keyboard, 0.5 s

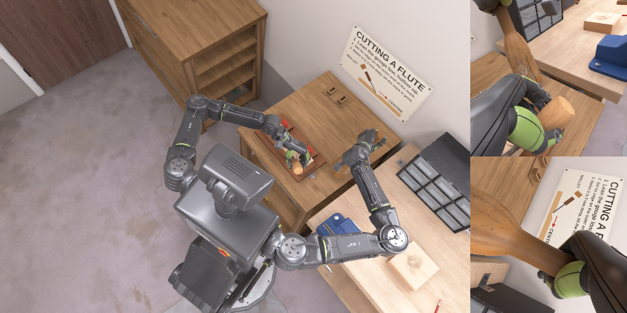R 534 1211 598, 84 55 3, -11 10 99, 0, tips 14 48 120, 21 44 123, 5 43 121, -13 47 122, -27 47 108. L 225 1299 551, 4 87 -48, -100 4 -2, 32, tips 15 -23 124, 21 -71 125, 4 -69 125, -13 -65 121, -28 -67 109. Base. Camera 2278, -2 91 42, 100 2 0

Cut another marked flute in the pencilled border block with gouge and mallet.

R> a2 l1 L> x15
